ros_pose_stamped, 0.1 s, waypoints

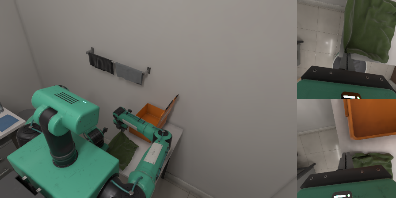R 599 153 54, 21 1 -98, 3 -100 0, 2. L 364 144 56, 20 1 -98, 1 -100 0, 2. Base. Camera -135 -372 1063, 72 34 -61, 49 -86 10
right_pose: {position: {x: 0.5990, y: 0.1528, z: 0.0539}, orientation: {x: -0.994, y: -0.013, z: -0.105, w: 0.003}}
right_gripper: {position: 0.0021}
left_pose: {position: {x: 0.3640, y: 0.1441, z: 0.0559}, orientation: {x: -0.995, y: -0.007, z: -0.102, w: 0.002}}
left_gripper: {position: 0.0019}
base: {forward: 0.0000, left: 0.0000, turn_left: 0.000}

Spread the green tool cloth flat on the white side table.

right_pose: {position: {x: 0.5986, y: 0.1523, z: 0.0716}, orientation: {x: -0.995, y: -0.012, z: -0.098, w: 0.003}}
right_gripper: {position: 0.0030}
left_pose: {position: {x: 0.3636, y: 0.1436, z: 0.0740}, orientation: {x: -0.995, y: -0.007, z: -0.096, w: -0.001}}
left_gripper: {position: 0.0000}
base: {forward: 0.0000, left: 0.0007, turn_left: 0.000}
